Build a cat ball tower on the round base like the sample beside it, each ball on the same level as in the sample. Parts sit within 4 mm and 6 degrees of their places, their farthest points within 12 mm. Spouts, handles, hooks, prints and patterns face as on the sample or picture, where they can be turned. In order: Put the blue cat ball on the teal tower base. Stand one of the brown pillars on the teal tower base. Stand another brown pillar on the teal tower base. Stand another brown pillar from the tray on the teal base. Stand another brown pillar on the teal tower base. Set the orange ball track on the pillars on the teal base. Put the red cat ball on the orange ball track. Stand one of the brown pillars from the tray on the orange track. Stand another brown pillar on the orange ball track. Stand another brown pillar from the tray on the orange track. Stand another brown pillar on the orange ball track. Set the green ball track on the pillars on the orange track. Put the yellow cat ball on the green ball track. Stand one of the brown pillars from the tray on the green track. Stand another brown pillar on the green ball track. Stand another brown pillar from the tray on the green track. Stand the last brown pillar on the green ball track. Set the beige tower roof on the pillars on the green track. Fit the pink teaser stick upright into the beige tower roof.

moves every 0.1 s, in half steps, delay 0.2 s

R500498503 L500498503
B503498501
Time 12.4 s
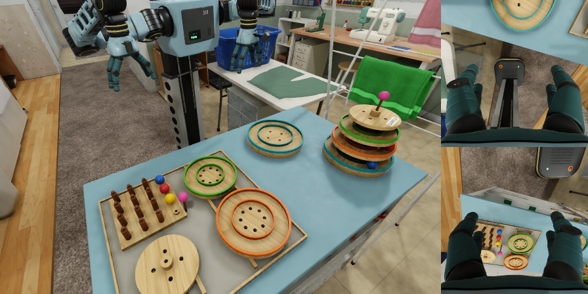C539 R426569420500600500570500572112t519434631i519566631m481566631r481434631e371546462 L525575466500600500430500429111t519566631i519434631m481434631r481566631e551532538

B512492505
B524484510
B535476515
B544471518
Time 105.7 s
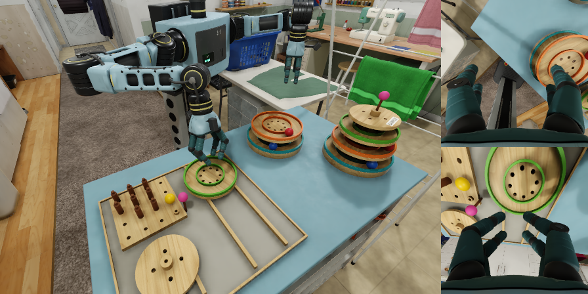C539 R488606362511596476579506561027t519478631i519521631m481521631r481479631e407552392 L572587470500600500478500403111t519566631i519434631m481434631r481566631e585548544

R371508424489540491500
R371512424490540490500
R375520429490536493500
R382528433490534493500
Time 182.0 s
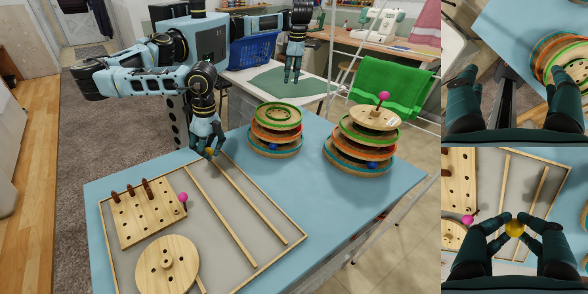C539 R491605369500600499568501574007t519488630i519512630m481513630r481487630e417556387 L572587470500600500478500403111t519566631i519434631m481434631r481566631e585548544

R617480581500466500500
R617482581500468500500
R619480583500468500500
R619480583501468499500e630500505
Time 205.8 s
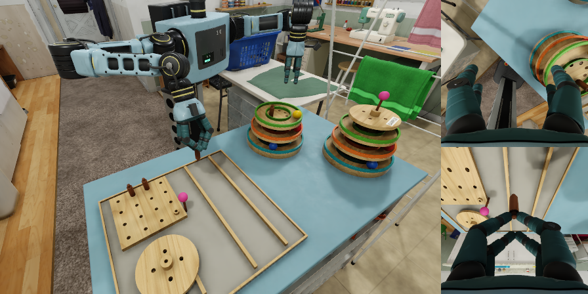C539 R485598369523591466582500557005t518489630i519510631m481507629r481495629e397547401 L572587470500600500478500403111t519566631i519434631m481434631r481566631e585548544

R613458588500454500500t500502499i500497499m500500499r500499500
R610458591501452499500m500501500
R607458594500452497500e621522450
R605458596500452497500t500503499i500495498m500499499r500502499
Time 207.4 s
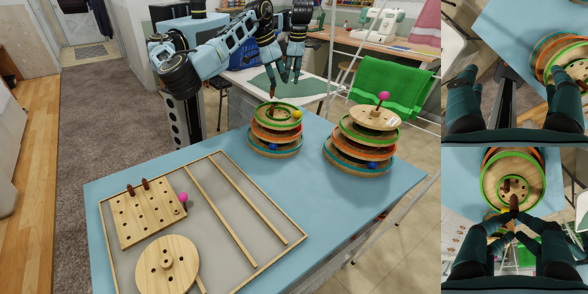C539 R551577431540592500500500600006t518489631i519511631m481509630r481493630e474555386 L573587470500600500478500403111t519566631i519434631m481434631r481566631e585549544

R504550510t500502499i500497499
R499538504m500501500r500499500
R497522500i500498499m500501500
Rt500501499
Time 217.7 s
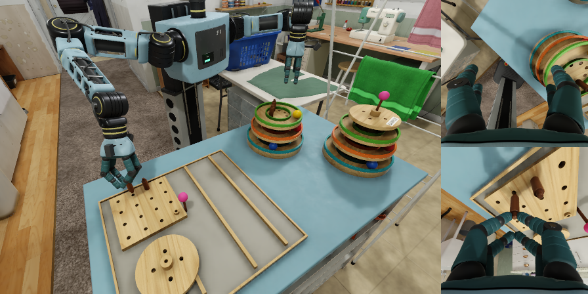C539 R427616352501591460600500501005t519490631i519511631m481506629r481493629e382538429 L572587470500600500478500403111t519566631i519434631m481434631r481566631e585548544

R587400527500464500500i500496498
R606418534500462500500
R620436540499458499500i500496499
R628454546499456499500t500504498i500494498m500497499r500502499
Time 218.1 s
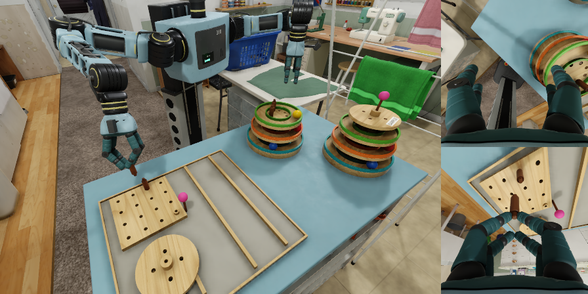C539 R436599354506591460599500516006t519489631i519511631m481508629r481492629e382536432 L572587470500600500478500403111t519566631i519434631m481434631r481566631e585548544

R634468549499454499500i500493498r500503499
R636480552500454500500t500505498i500492497m500496499r500504499e532520416
R636486555501454499500i500491497e541528407
R635490556501452499500t500505498m500496498r500504498e548536403
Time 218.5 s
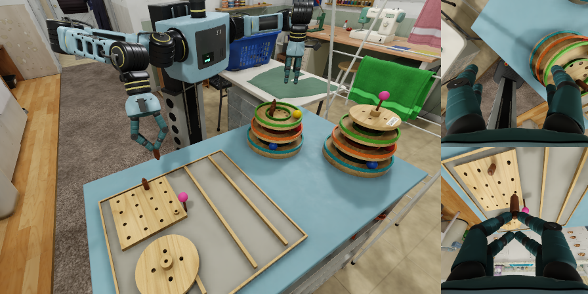C539 R456590361515591462592501539006t519490630i519511631m481507629r481492629e384537424 L572587470500600500478500403111t519566631i519434631m481434631r481566631e585548544

R632492559500452497500
R632492562500450497500t500504499i500493497m500498499r500502499
R631492563499450499500
R628492566500450500500
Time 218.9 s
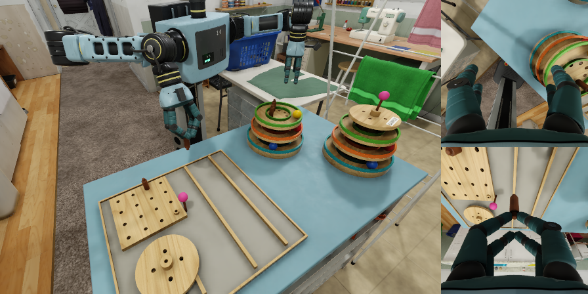C539 R478588369524592468579501561005t519490630i519511631m481506629r481493629e392542409 L572587470500600500478500403111t519566631i519434631m481434631r481566631e585548544

R626492567500452500500i500494498
R626490570500452497500t500504499i500495498m500499500r500501500
R626490573500452497500t500503499i500496499m500501500r500499500
R623490576500454497500
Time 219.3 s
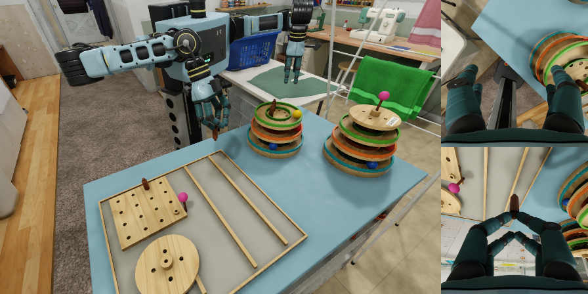C539 R500587380532592476559501581005t519489631i519511631m481506629r481493629e407550393 L572587470500600500478500403111t519566631i519434631m481434631r481566631e585548544

R622492577500454497500t500502499i500497499m500502500r500499500e643546461
R622492580499456499500i500497499m500502501r500498501e640534473
R620492581499456499500t500501500
R617492581499458499500t500502499i500496498m500500501r500500501
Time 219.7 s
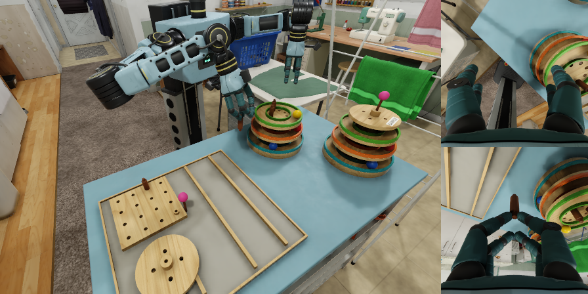C539 R520586391537592485536500593006t519489631i519511631m481508629r481492629e429560383 L572587470500600500478500403111t519566631i519434631m481434631r481566631e585548544

R613494582501460499500i500495498m500498500r500501500
R608498580501464499500i500496499m500499500
R599500577501468499500i500497499r500500499
R585504568500474497500m500501500r500499500
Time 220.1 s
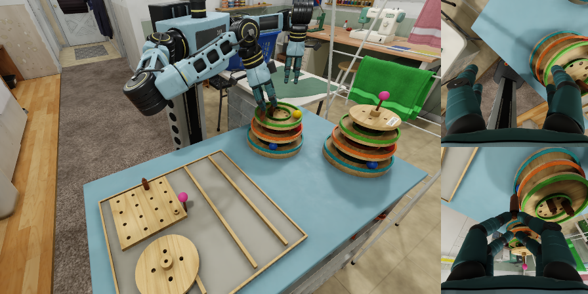C539 R540585404540592495513500599006t519489631i519511631m481509630r481491630e452564381 L573587470500600500478500403111t519566631i519434631m481434631r481566631e585548544

R573508561500478497500t500502500
R557514548
R543520536499492499500t500503499i500496498m500499499r500501499
R527522522t500502499m500499500r500501500
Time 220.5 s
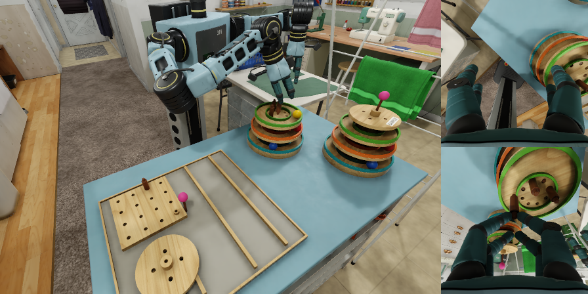C539 R555586416540592502496500600006t519489631i519511631m481508630r481491630e469565385 L573587470500600500478500403111t519566631i519434631m481434631r481566631e585548544

R511520511i500497499m500501500r500499500
R501514504
Rm500501500r500499500
Rt500503499i500495499m500499500r500501500
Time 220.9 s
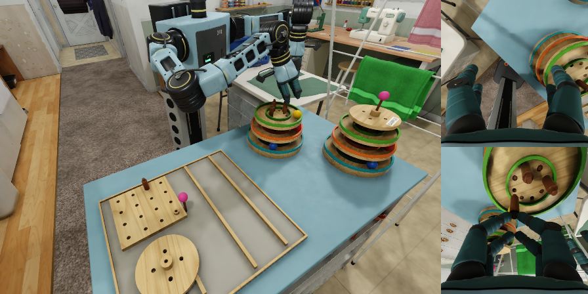C539 R561589421540592503493500600006t519489631i519511631m481508630r481491630e475566388 L573587470500600500478500403111t519566631i519434631m481434631r481566631e585548544

Ri500495498m500498499r500502499
hold
Ri500495498
Rr500501500
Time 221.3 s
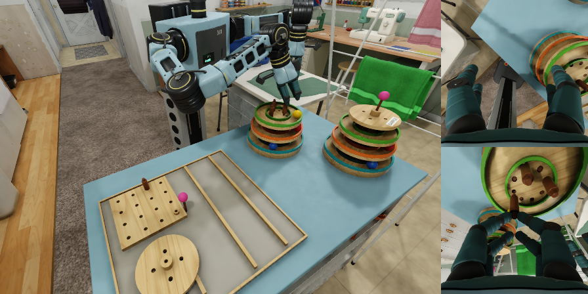C539 R561590421540591503493500600006t519489631i519511631m481508630r481491630e475567388 L573587470500600500478500403111t519566631i519434631m481434631r481566631e585548544

hold
R497500500
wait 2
R497508500
R497516500
R499522499
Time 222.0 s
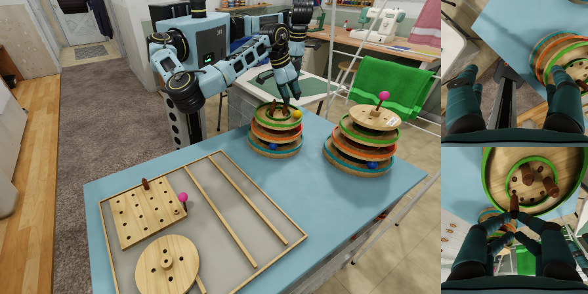C539 R561590421540591503493500600006t519489631i519511631m481508629r481492629e474567388 L573587470500600500478500403111t519566631i519434631m481434631r481566631e585548544

R499520499i500496498
R499522499
R500522500
R501524501
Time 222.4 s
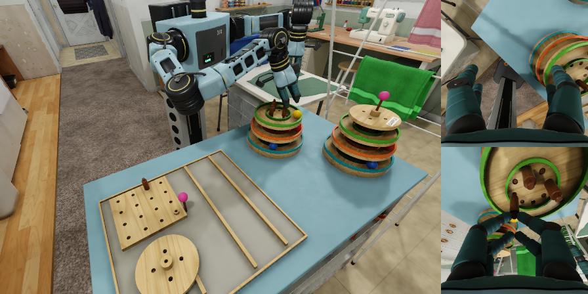C539 R561593421540591503493500600006t519489631i519511631m481508629r481492629e474568388 L573587470500600500478500403111t519566631i519434631m481434631r481566631e585548544

R504526501i500495499
R504528501
R503526500i500495499m500499500
R501522499t500504499m500498500r500502500
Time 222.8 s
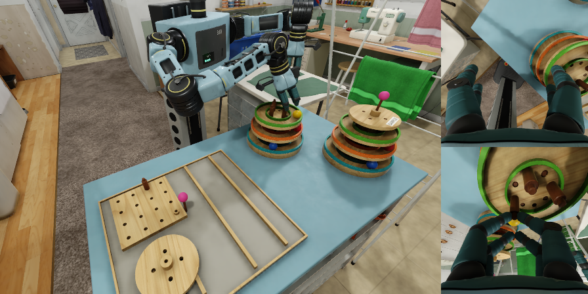C539 R561596421541591503493500600005t519489631i519511630m481508629r481492629e473569388 L572587471500600500478500403111t519566631i519434631m481434631r481566631e585548544

R501522499i500492498m500496499r500504499
R503522500t500505498i500492497
R503520500
R497508500
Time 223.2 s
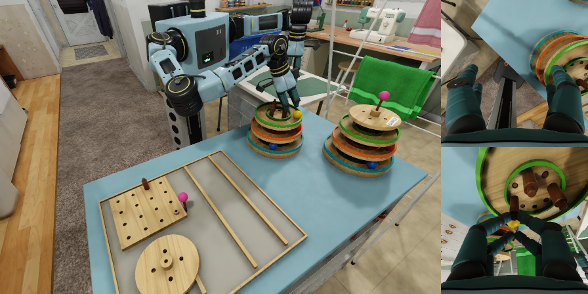C539 R562597421541591502493501600005t518489631i519510630m481507629r481493630e474570388 L572587471500600500478500403111t519566631i519434631m481434631r481566631e585548544

R494496500i500493498
R494494500
R494494500
hold
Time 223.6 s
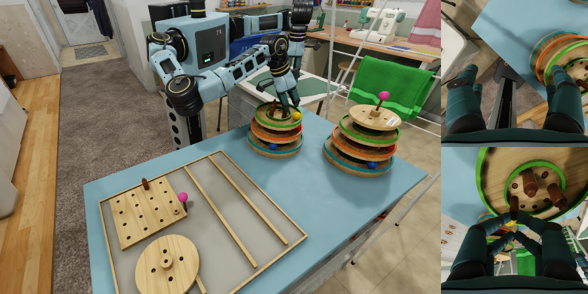C539 R561597421540592503493500600005t518489630i519510630m481507629r481493630e474570388 L573587470500600500478500403111t519566631i519434631m481434631r481566631e585548544

Ri500491497r500503498
Rt500506498i500489496m500495498r500505498
Rt500507498m500494497r500506497
Rt500504499i500493497m500498499r500502499
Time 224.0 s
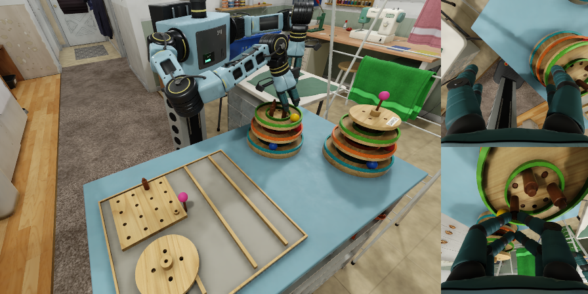C539 R561596421540591503493500600005t518489630i519511631m481507629r481493629e473570388 L573587470500600500478500403111t519566631i519434631m481434631r481566631e585548544

Rt500502499i500495498m500501500r500499500
hold
hold
hold
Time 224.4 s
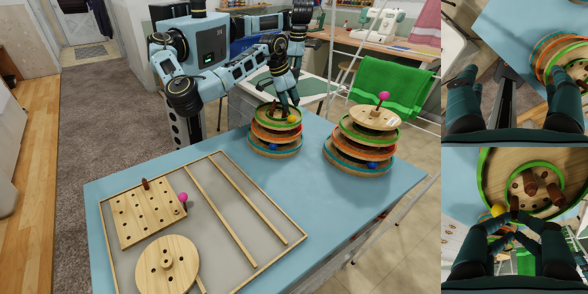C539 R561596421540591503493500600005t518489631i519511631m481507629r481493629e473570388 L573587470500600500478500403111t519566631i519434631m481434631r481566631e585548544

hold
hold
hold
hold
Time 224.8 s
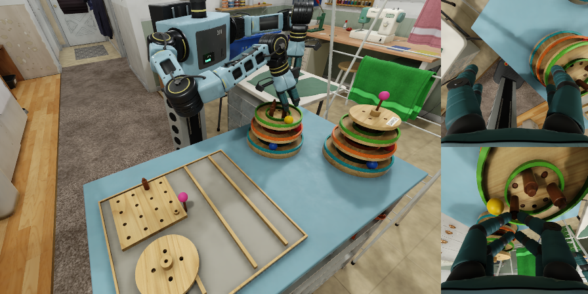C539 R561596421540591503493500600006t518489631i519511631m481508629r481492629e473570388 L573587470500600500478500403111t519566631i519434631m481434631r481566631e585548544

hold
hold
hold
hold
